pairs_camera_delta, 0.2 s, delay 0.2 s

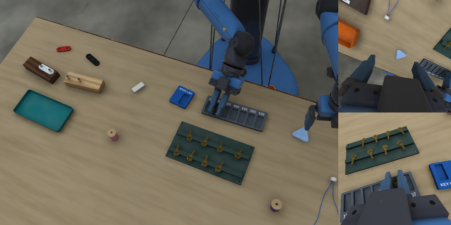R 150 -10 1172, -32 89 33, -85 -42 32, 17. L 427 35 975, 11 46 88, -99 -7 16, 94. Camera 1083, -11 -46 -88

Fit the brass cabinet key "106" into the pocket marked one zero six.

R: position x=+1 y=+0 z=+7 grip=+15 | L: position x=+0 y=+0 z=+0
